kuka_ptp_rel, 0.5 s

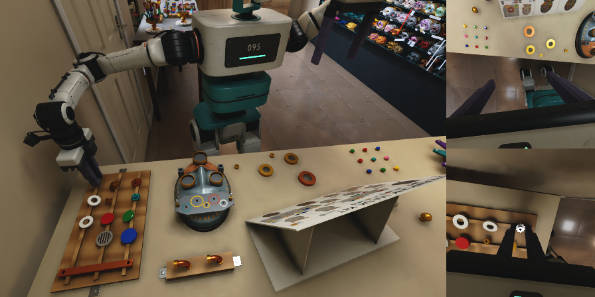R joints 122 115 -118 104 78 -94 95, 249 -593 35, 0 0 -100, -97 24 0, 23. L joints 154 38 -113 103 -39 100 -121, 332 170 379, 0 0 -100, 0 -100 0, 128. Torso joints 382. Base. Camera 791 -383 610, -65 29 -70, 38 93 4

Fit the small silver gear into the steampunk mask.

R: PTP_REL {A1 -0.03, A2 -0.29, A3 -0.23, A4 -0.30, A5 0.07, A6 0.14, A7 0.01}
R: GRIP(7.4)
